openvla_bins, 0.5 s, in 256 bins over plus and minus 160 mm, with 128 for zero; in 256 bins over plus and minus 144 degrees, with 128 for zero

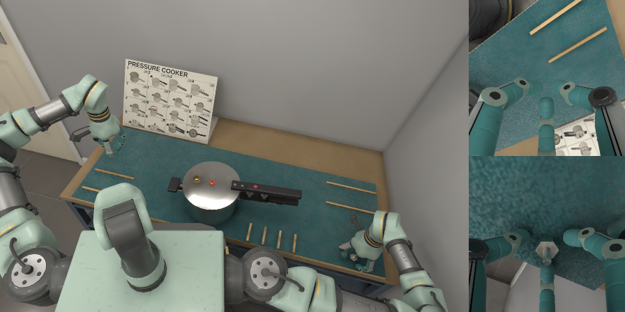R 413 349 988, -7 64 77, 97 22 -10, 44, tips 0 -30 146, 26 15 147, -26 15 147. L -407 -22 963, -7 64 76, -96 -25 12, 13, tips 0 15 147, 12 -7 146, -13 -8 147. Base. Camera 976, 7 -64 -76

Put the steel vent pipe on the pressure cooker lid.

128 128 128 128 128 128 33 128 138 128 120 123 128 137 123 128 128 128 128 128 128 128 24 128 128 128 128 128 128 128 128 128 128 128 128
